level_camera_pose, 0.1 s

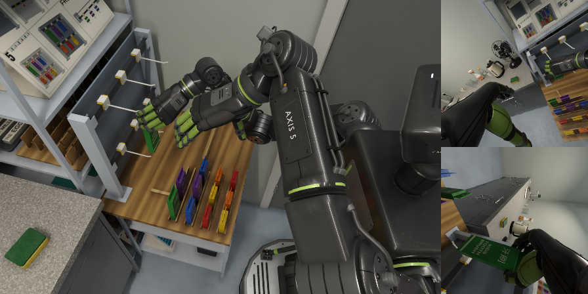R -183 663 589, -79 57 21, -25 0 -97, 47, tips 15 16 124, 21 78 125, 4 78 126, -12 71 122, -27 74 110. L 2 462 371, 0 100 0, 100 0 -2, 96, tips 15 12 123, 21 -106 124, 4 -106 125, -13 -107 122, -28 -104 102. Base. Camera 1044, 3 80 59, 100 -4 0
R454666397421557521475500403047t500500500i500500500m500500500r500500500l500500500 L500615343500600500600500498096t500500500i500500500m500500500r500500500l500500500 B500500500

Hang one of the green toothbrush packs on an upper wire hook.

R453666397420556521475501403032t501515498i500493499m500495499
